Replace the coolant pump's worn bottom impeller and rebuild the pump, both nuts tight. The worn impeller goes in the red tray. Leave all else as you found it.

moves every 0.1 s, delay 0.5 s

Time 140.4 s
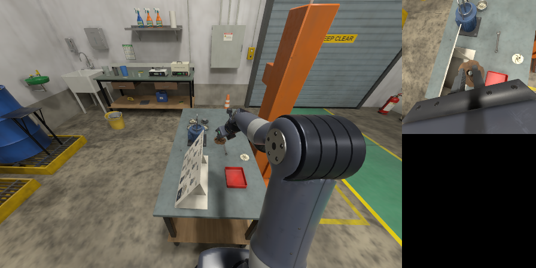C538 R529618395474582551589500545019e543536287

R507512497
R515526495
R521537494
R524544493
R526548492
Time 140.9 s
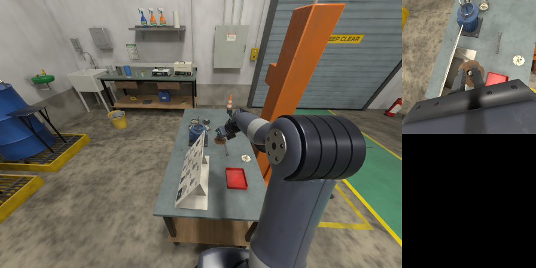C538 R529618395474582551589500545019e543536287

R526547492
R527548491
R526548491499501499500
R526548491
R525546492
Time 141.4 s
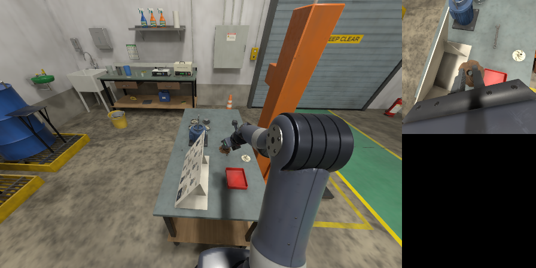C538 R538636392474582551589500546019e546539293

R523542492
R520538493
R515528495
R511520496
R505509497
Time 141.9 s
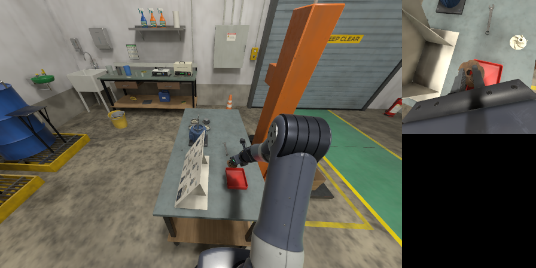C538 R551660389474582551589500545019e554547306

hold
R500499499
hold
hold
hold
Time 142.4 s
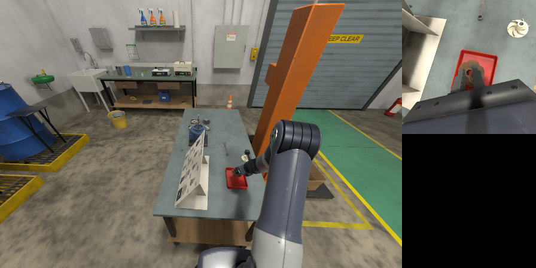C538 R561679386474582552589500545019e563558316

hold
R499499500
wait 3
R501514500
R501527501499499500500
R501532501
R500530499
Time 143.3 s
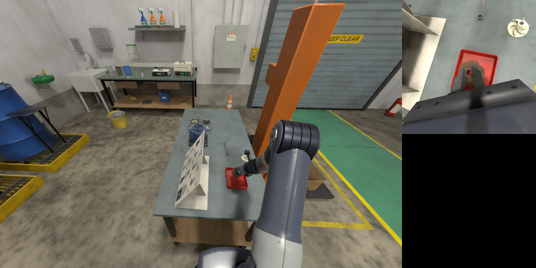C538 R561679387474582552589500545019e563558317

R500524499
R500516499
R500510499
R500506499
R500502499
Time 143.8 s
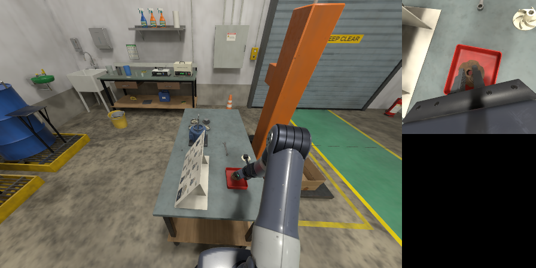C538 R561691387474582551589500546019e565565323

hold
hold
R500501498499500500511
R500500498
hold
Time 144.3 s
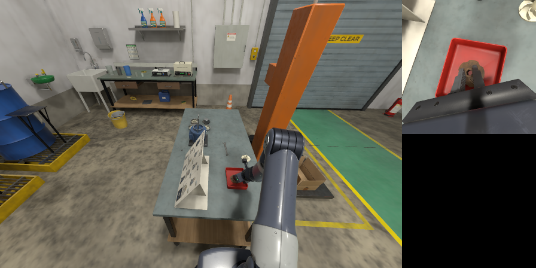C538 R561698388474582551589500546019e566572327

hold
hold
R500484500500500500514
R501470502501501500500
R507466511501504500500
R515468523500508500500
